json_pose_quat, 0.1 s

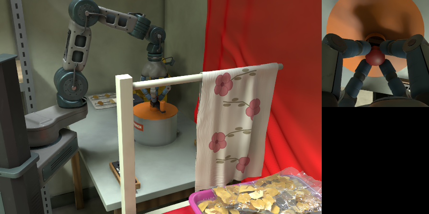R 424 -329 939, 0 0 -100, -99 -14 0, 26, tips 0 -23 156, 23 0 157, 0 22 157, -22 0 157. Base. Camera -846 -667 1421, 90 22 -37, 24 -97 1
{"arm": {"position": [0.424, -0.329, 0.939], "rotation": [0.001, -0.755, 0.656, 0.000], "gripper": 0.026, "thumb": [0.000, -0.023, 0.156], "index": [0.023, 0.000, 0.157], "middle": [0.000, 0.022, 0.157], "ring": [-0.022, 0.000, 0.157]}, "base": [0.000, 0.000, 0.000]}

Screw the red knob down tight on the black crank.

{"arm": {"position": [0.425, -0.329, 0.939], "rotation": [0.001, -0.591, 0.807, -0.002], "gripper": 0.011, "thumb": [0.000, -0.010, 0.150], "index": [0.000, 0.000, 0.145], "middle": [0.000, 0.000, 0.145], "ring": [0.001, 0.000, 0.146]}}
